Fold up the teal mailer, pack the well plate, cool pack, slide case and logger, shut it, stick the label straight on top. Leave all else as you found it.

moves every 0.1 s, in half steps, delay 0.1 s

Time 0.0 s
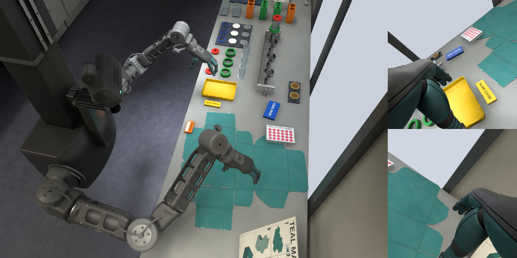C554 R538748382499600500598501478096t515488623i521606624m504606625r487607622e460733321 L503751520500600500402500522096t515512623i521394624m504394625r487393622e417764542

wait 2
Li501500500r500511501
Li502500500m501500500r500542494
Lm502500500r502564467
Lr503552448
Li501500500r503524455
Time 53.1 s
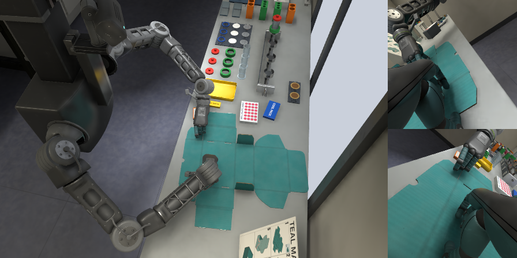C554 R509792406501600500510500600030t515515607i516577607m506544574r490540566e442742324 L499792459499598483510517598031t516485607i516422608m506456574r490460566e448725554

L495462493473500504500
Ri499506502 L497454489470500505500t501498499
L496450482469500504500t501497499
Rt498499501 L494454477470502502500
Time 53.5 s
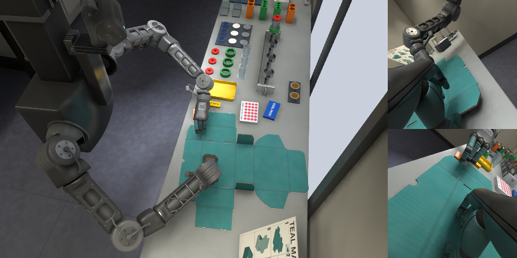C554 R509792406501600500510500600031t514515607i516578607m506544574r490540566e442742324 L499784457496593464509536593033t516487608i516422608m506456574r490460566e444725556

L493458470467502503500
L493464470471500503500t500497499
Rt499499500 L495480497493500501500
L498498530518500500500e502468514
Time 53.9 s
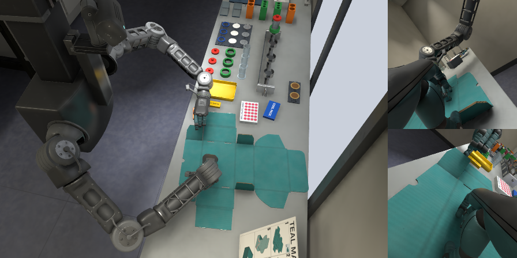C554 R509792406501600500509500600031t515516607i516579607m506544574r490540566e442742324 L499775452495585447508553584029t516483607i516422608m506456574r490460566e442727556

Rt499499501 L504534554532500499500t500501500e504466513
Rt499498501 L506568555536500496500
Ri499504503 L500576527536500496500
Rt500499501 L496562498533500497500
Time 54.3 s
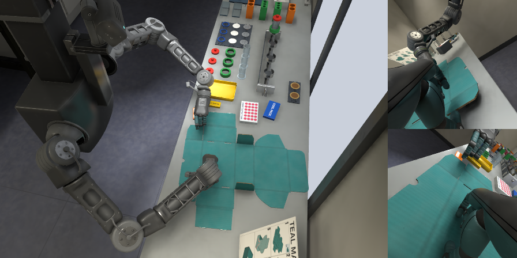C554 R509792406501600500509500600031t515516607i516580607m506544574r490540566e442742324 L499785463497595468509532594030t516483607i516422608m506456574r490460566e442722558

Ri499503503 L496534469523500499500t500501500
Rt500499501 L495512453513500497500
L494486454505500498500
L496466464
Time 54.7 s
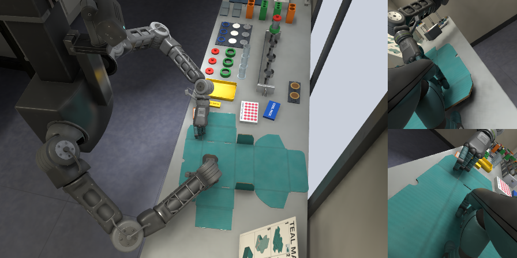C554 R509792406501600501509499600031t515516607i516579608m506544574r490540566e442742324 L499790455498598482510518598030t516484607i516422608m506456574r490460566e449725553

L495454461
Ri499503503 L494450450
Rt501499501 L492462437495500502500t499500500e530504477
Ri499502503 L492480433488500501500e525514473
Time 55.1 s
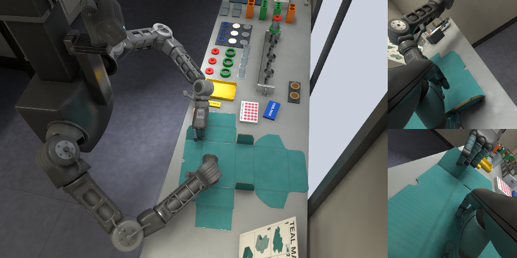C554 R509792406501600501509499600031t515515607i516579608m506544574r490540566e442742324 L498782446498598482510518598031t516485607i516422608m506456574r490460566e452725551

Ri499502502 L492504437479500501500e512530472
R496524498 L491524448474500502500e499540475
L493538465474500502500
Rt501499500 L496540482477500501500
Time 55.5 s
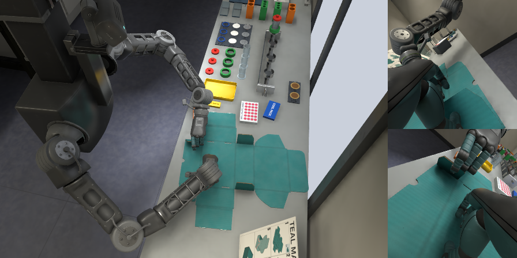C554 R509792406501600501509499600031t516515607i516579608m506544574r490540566e442742324 L497783433497595467509533594031t515485607i516422608m506456574r490460566e455730546

L497530494486500502500
Ri498502502 L498514499t501500500
L498506499
hold
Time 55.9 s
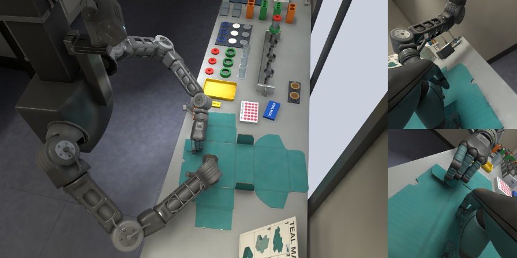C554 R509792406501600501509499600031t516515607i516579607m506544574r490540566e442742324 L496788431496591459509541591030t516484607i516422608m506456574r490460566e452736543

Ri499501502 L497506501
L498500504502500501500t500501500
L501466521513500500500
L507428539524500497500
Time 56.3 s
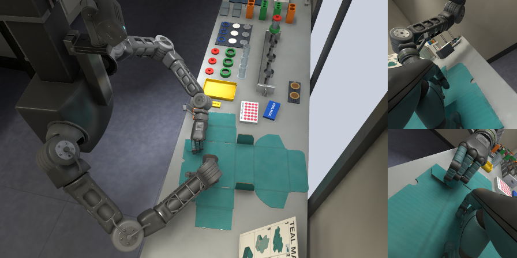C554 R509792406501600501509499600031t516515607i516579608m506544574r490540566e442742324 L496788431496592461509539592030t516484607i516422608m506456574r490460566e452736543

L524414553529500497500
L540428557528500499500
L555458569521500499500
L562488586512500499500e499472515
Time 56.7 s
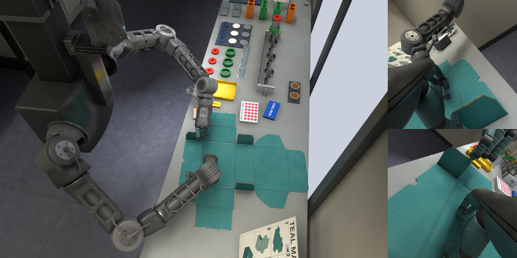C554 R509792406501600500509499600031t516515607i516579608m506544574r490540566e442742324 L503771443498598480510520597031t516485607i516422608m506456574r490460566e456725548

L562506597e492480516
L564512603e488488514
Ri499501502 L564516603e494494508
L566518604
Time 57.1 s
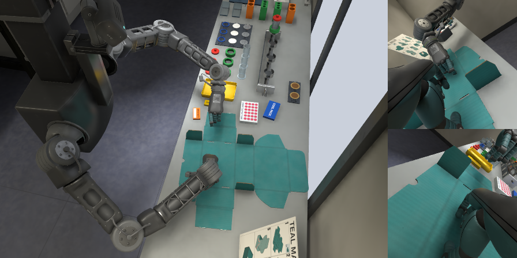C554 R509792406501600500509499600031t516515607i516579608m506544574r490540566e442742324 L517772464498598482510518598031t516485607i516422608m506456574r490460566e455720551

Ri499500502 L566516604
L560514598502500501500
L536510561
L512504520
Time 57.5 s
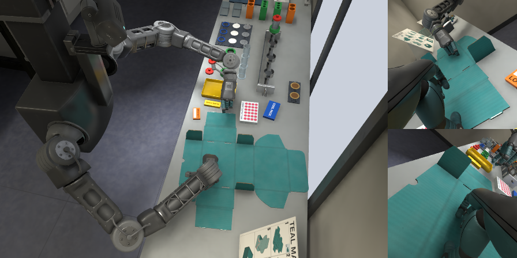C554 R509792406501600500509499600031t516515607i516579608m506544574r490540566e442742324 L531775484498598482510518598031t516485607i516422608m506456574r490460566e456720551

L497502501
hold
Rt500500501
hold
L498502499
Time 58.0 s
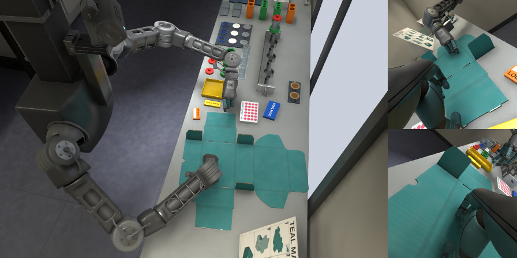C554 R509792406501600500509499600031t516515607i516579608m506544574r490540566e442742324 L531776485498598483510518598031t516485607i516422608m506456574r490460566e456720550

hold
L497502501
hold
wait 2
L495532502
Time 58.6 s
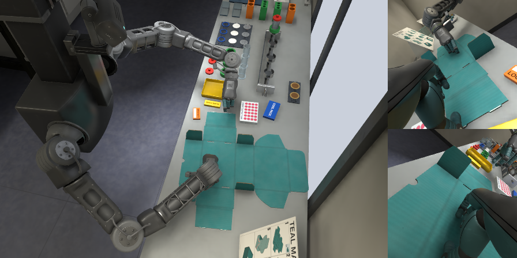C554 R509792406501600500509499600031t516515607i516579608m506544574r490540566e442742324 L531776485498598483510518598031t516485607i516422608m506456574r490460566e456721550

L491562500
L492572498
L496560500e504516488
Rt500500501i499499501 L499546502
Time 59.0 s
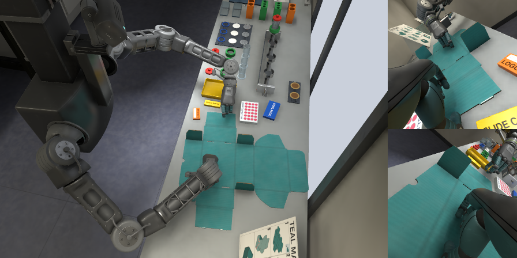C554 R509792406501600501509499600031t516515607i516579608m506544574r490540566e442742324 L530789485498598483510518598031t516485607i516422608m506456574r490460566e457725548

Rt500501500 L499530502
Rt500501500 L496516495
Rt500501500 L495510493
Rt500499500 L493508483
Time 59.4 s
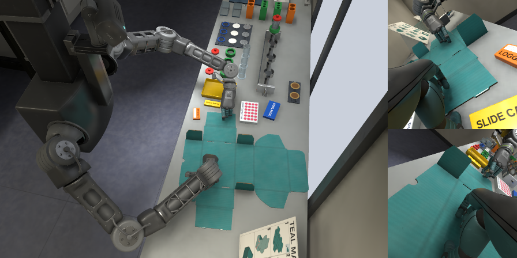C554 R509792406501600500509500600030t516516607i516578607m506544574r490540566e442742324 L531792485499599483509517598031t516485607i516422608m506456574r490460566e457726547

Ri499500502 L492506476t499500500
L494506481
L495506493
Rt500498501 Lt500499500
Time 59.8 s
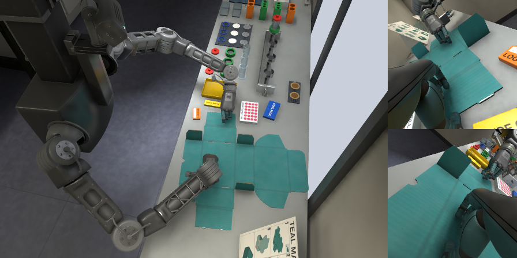C554 R509792407501600501509499600030t516516607i516578607m506544574r490540566e442742324 L531792481499599483509517598031t516485607i516422608m506456574r490460566e457726546

hold
Ri499501502 L495504497497500501500
L494494495490500502500
Ri499502502 L494478495483500502500
Rt499498501 L495460493476500503500
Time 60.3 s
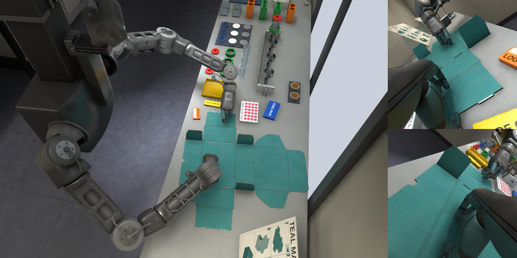C554 R509792407501600500509500600030t516516607i516577607m506544574r490540566e442742324 L530791481498598479509521597032t515485608i516422608m506456574r490460566e457727546

L495450488471500503500t501498499
Ri499503502 L495448479470502502500
L495448470467502503500
L492450462467500503500t501497499
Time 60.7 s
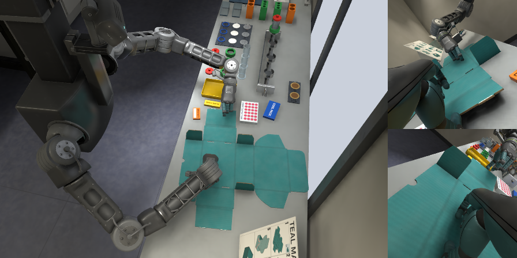C554 R509792407501600500509500600030t516516607i516577607m506544574r490540566e442742324 L530780479497592461509539591032t516486607i516422608m506456574r490460566e455727547

Rt498498501i498504502 L491456457467500503500t500497499e498510495
L490466454469502504500
L490476454470502505500
Ri498504502 L492482455470500505500
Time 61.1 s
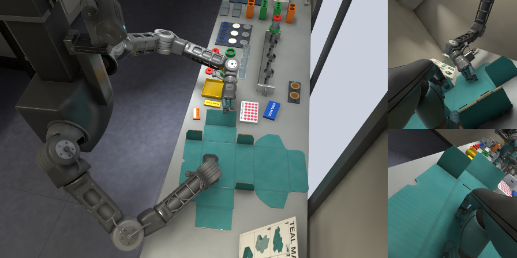C554 R509792407501600500509500600030t516516607i516578607m506544574r490540566e442742324 L529770471495581441508559581029t516483606i516422608m506456574r490460566e455729546

L493488465476500503500
L496490507504500500500t501501500
Rt498497501i499504502 L499500554533500497500t501502500
Rt498496501 L506540589555500494500
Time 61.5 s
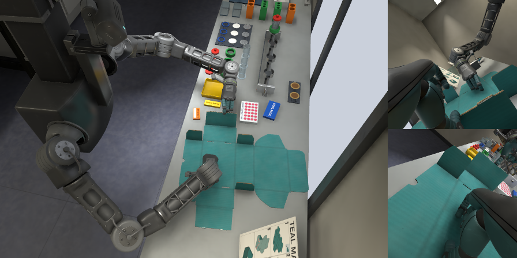C554 R509792406501600500509499600029t515517607i516579607m506544574r490540566e442742324 L529767469494578438507562578029t516483606i516422608m506456574r490460566e455732545

L507588596561500495500e504466518
Rt497496501 L504606563554500496500t499501500e508484502
L499596524540500496500e512502490
Rt497495501i498504502 L497562494526500498500
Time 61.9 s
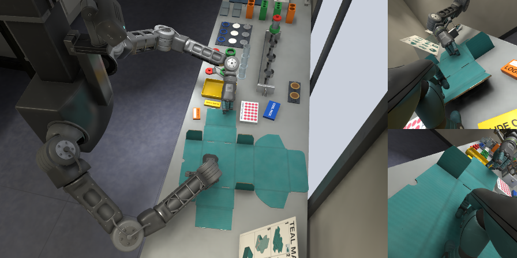C554 R509792407501600500509500600030t515517607i516578607m506544574r490540566e442742324 L530786486497596473509527596030t516484607i516422608m506456574r490460566e455725549

L497528480514500498500
L496506464507500499500
Rt497495500 L493494449
Rt497495500 L494456447491500500500
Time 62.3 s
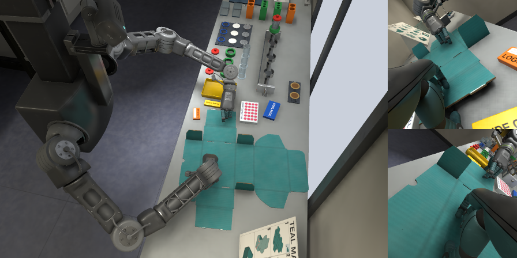C554 R509792407501600500510500600030t515516608i516578608m506544574r490540566e442742324 L530791480498598483509518598030t516484607i516422608m506456574r490460566e457726546

L494420454481500502500
Rt498494500 L495404461481500502500e502480510
L493408456484500501500e505478507
L493418444
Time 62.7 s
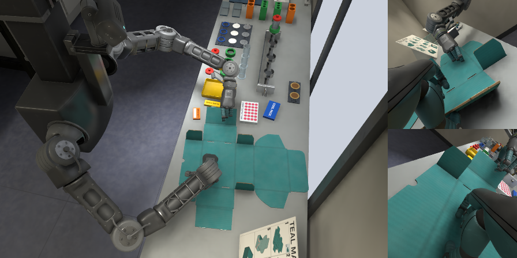C554 R509792407501600500510500600030t515516607i516578608m506544574r490540566e442742324 L529775470498596472509528596030t516484607i516422608m506456574r490460566e458725547

L493432431497500501500
Rt499494500 L492450419509500500500t501500500
L491468412521500498500
L490482407529500497500
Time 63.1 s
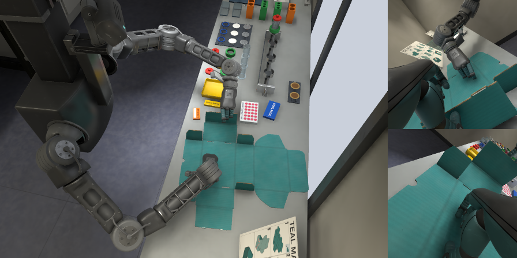C554 R509792407501600500509500600030t515516607i516578608m506544574r490540566e442742324 L527761453498597477509523597031t516485607i516422608m506456574r490460566e464721542

Rt500494500 L490494405530500498500e560478441
R497524494 L489506411529500497500e555480436
L492512424524500497500e545486438
L493510452514500498500
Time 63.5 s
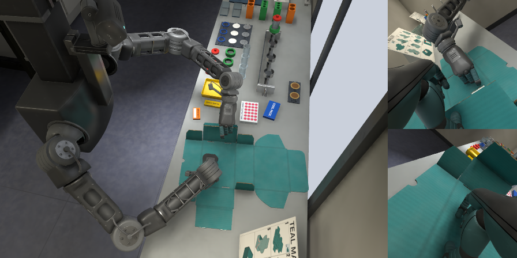C554 R509792407501600500509500600031t515516607i516578608m506544574r490540566e442742324 L526761435500600498510502599031t516485607i516422608m506456574r490460566e475717529

Ri499505501 L497500485
Rt500494499 L500470522t499500500
L503438547
Rt501494499 L504422558
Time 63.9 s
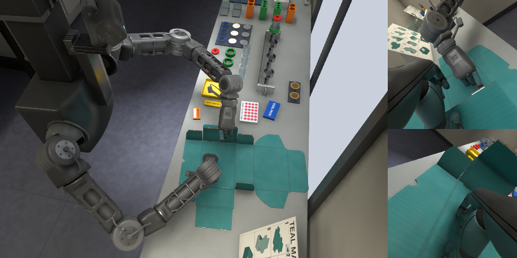C554 R509792407501600500509500600031t515516607i516580608m506544574r490540566e442742324 L526757436500600500510500600031t516485607i516422608m506456574r490460566e476716528

Ri499503501 L503428555
L500456534
L498486512
Ri499502501
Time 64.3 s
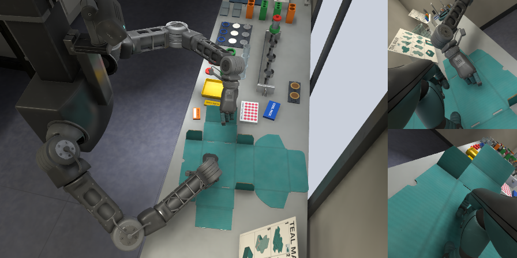C554 R509792407501600500509500600032t515515607i516580607m506544574r490540566e443742324 L526745445501600500510500600031t515485607i516422608m506456574r490460566e474710535

Ri499502502
R495516493t501495499i499501502 L497502496
R497482494 L485512481
R497444494t501496499 L473524466
R494416490502500501500t501501499i500499500 L467532456e505508491
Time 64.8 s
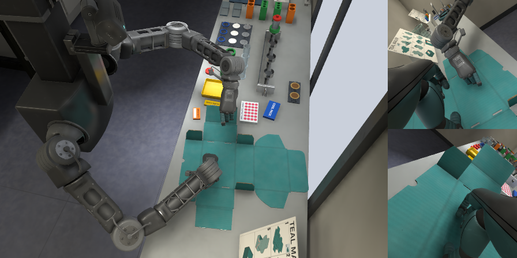C554 R509791407500600499509500600035t516512608i515581609m506544574r490540566e443741324 L526746444500600500510500600031t515485607i516422608m506456574r490460566e474711535

R489418478504500500500t500503499i500498498 L468532457
R476442456509502500500t500503499 L470538462
R460464434511500501500 L470550467
R449482415513500500500i500499500e426476426 L475568474
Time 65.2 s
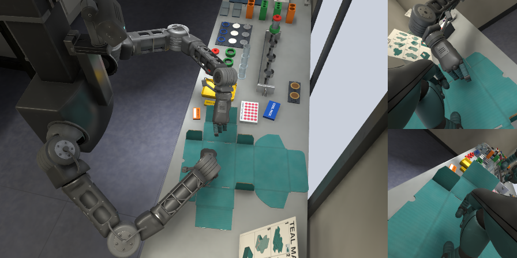C554 R504775400501600504510496599032t516515607i516579608m506544574r490540566e437736313 L518754434500600500510500600031t515485607i516422608m506456574r490460566e475715532

R447488407516500499500 L482584482
R445490406516500499500 L485594486
R447490414513500500500 L483598489
R467494447509500500500 L485598490
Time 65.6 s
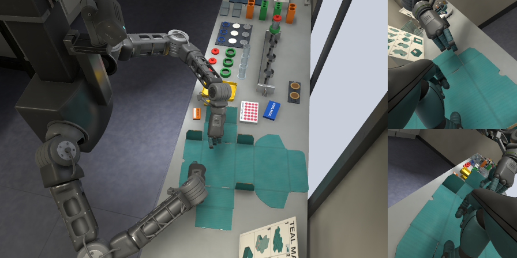C554 R494772384502599513509486599031t516515607i516578608m506544574r490540566e422731301 L514770430500600500510500600031t515485607i516422608m506456574r490460566e473720530

R490500481 L487594491e492532489
L492576494
R504500502 L496556498
L497540496
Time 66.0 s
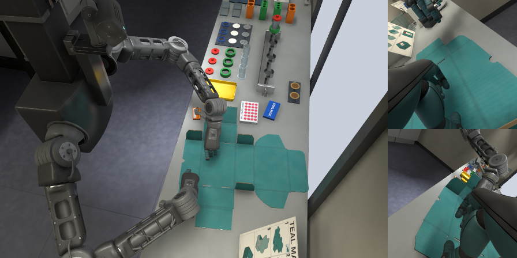C554 R490771377502598517509483598031t516515607i516578608m506544574r490540566e415728297 L512789428500600501510499600031t515485607i516422608m506456574r490460566e471728528

L496530498
L497522501
L497522501499500502500
hold
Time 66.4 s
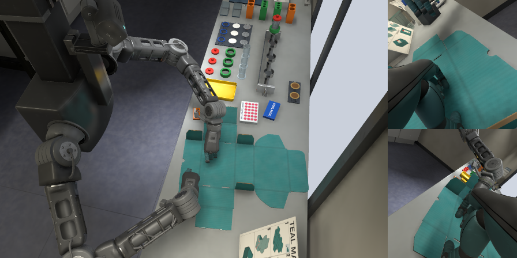C554 R490771377502598517509483598031t516515607i516578608m506544574r490540566e415728297 L512793428501600501509499600030t516484607i516422607m506456574r490460566e471729527

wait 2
L496522500i500499501
hold
R497500496
Li499499501
R497500496 Lt498501500
hold
Lt497501501
R497520496 Li499499502
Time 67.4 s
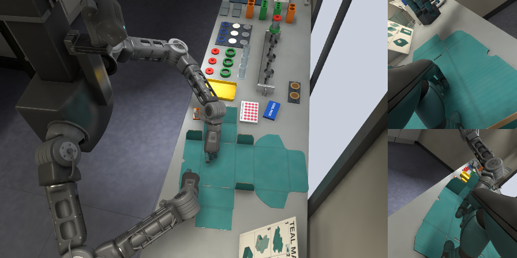C554 R490771377502598517509483598031t516515607i516578608m506544574r490540566e415728297 L512793428501600500509499600030t517484607i516422607m506456574r490460566e471729527

R497560496
R497586496
R496588498
R496570498
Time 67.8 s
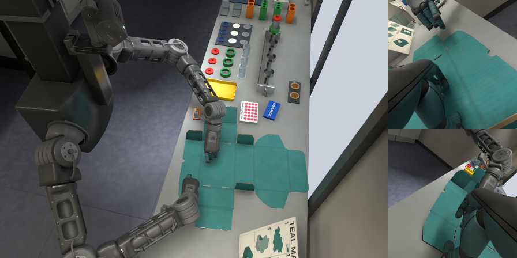C554 R490784377502598517509483598031t516515607i516578608m506544574r490540566e414731298 L512793428501600500509500600030t516485607i516422607m506456574r490460566e471729527

R497544496500500500500 Li499498501
R498522499
R498508504
R498506512 Lt496501500i499497501
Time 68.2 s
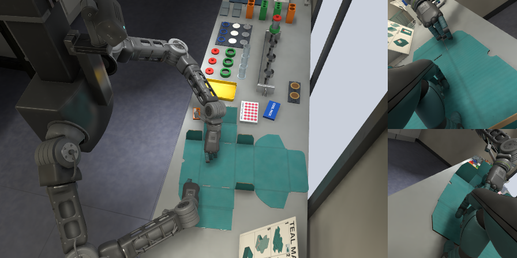C554 R490792377502598517509483598031t516516607i516578608m506544574r490540566e414735300 L512793428501600500509500600030t517485607i516422607m506456574r490460566e471729527

R498504521e511502505
R499504520
R496504512
hold
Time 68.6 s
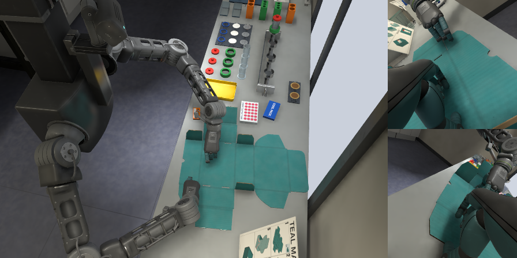C554 R491792379502599516510484598032t517514607i516578608m506544574r490540566e416735301 L512793428501600500509499600031t516485607i516422607m506456574r490460566e471729527

Rt499502500 Lt496499500
hold
R496498507508500502500t499503499 Li499497502
R496484507518500500500
R496468507526500498500t499504499
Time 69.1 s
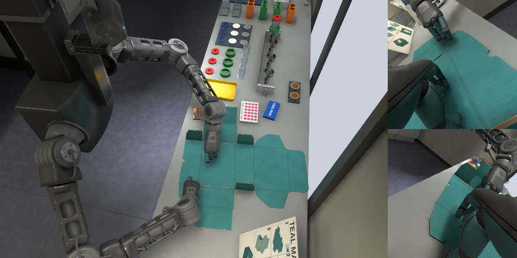C554 R490791379502598519510481598033t516513608i516578608m506544574r490540566e415735301 L512793428501600500509500600031t516485607i516421607m506456574r490460566e471729527

R499454511529500497500t499504498
R498450517530498498500t499505498
R499452524532498499500
R500456531532500499500
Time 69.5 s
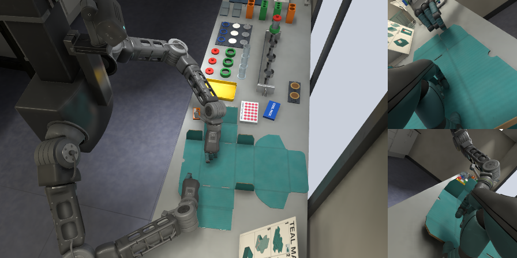C554 R491780381504591541509459591031t517516607i516578608m506544574r490540566e411736300 L512793428501600500509500600031t515485607i516422608m506456574r490460566e471729527

R500462536533500497500 Lt497499500
R499474520
R496490487495500502500t498500500
R495518457473500504500t499499500
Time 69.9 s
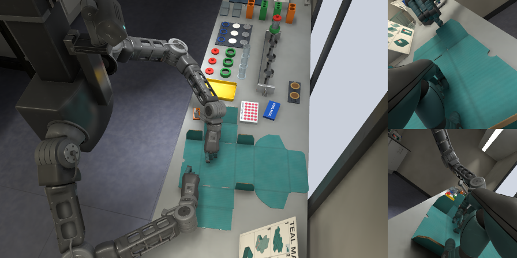C554 R491774386505585552508448585028t515518606i516578608m506544574r490540566e410738301 L512793428501600500509500600031t515484607i516421607m506456574r490460566e471729527

R494556443464498504500t500498501
R493578456462498503500t501497501 Lt498500501
R496572487465500502500e519496503
R501548516472500501500
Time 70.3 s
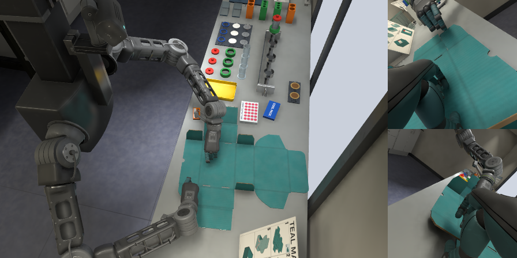C554 R490788376502596526509474596030t516516607i516578608m506544574r490540566e412734299 L512793428501600500509500600030t515484607i516421607m506456574r490460566e471729527

R502522539481500502500
R502498548488500501500 Lt498501501i499499502
R502476539
R502460535
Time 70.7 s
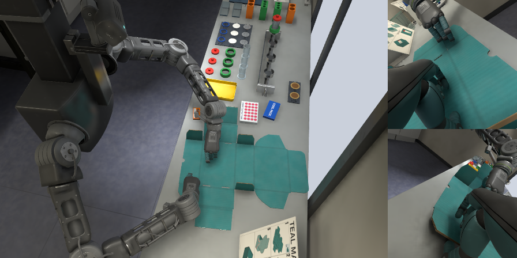C554 R490790384501599517509483598031t516515607i516578608m506544574r490540566e417736302 L512793428501600500509500600030t515484607i516421607m506456574r490460566e471729527

R502450544 Lt499501501
R502454557504500500500
R504470567509500500500
R504494567516500499500t500501500
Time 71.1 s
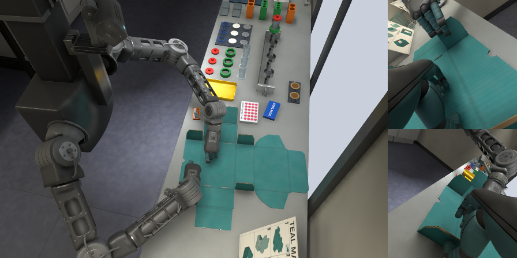C554 R492781394502598519509481598031t516515607i516578608m506544574r490540566e422737305 L512793428501600500509500600031t515485607i516422608m506456574r490460566e471729527

R501516559523500499500
R500532543526500498500
R500540527526500498500t500501499
R498534512519500498500
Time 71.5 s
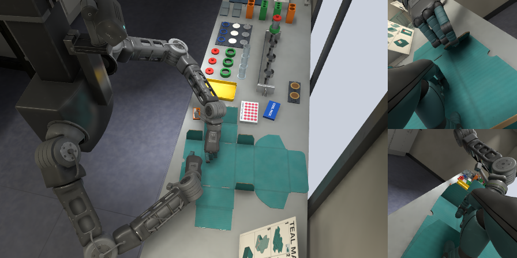C554 R493784406503594535509465593031t516516607i516578608m506544574r490540566e423744311 L512793428501600500509500600031t515485607i516422608m506456574r490460566e471729527

R498520504
R497508501503500499500
R498506499
R496506498 Lt499501500i499498501
